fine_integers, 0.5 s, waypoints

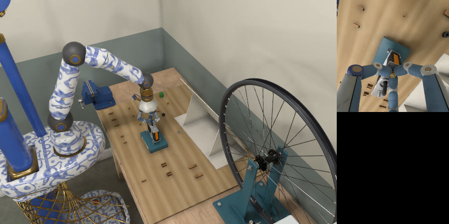R 462 -62 130, 0 0 -100, 100 -6 0, 6, tips 0 -11 132, 10 5 133, -9 6 133. Base. Camera 127 -1099 1140, 29 69 -66, 90 -42 -4
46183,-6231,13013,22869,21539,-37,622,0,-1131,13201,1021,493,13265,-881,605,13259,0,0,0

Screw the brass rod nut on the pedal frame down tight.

46228,-6243,12987,12934,28654,-3,1405,0,-1530,13220,1346,697,13269,-1236,833,13243,7,11,9
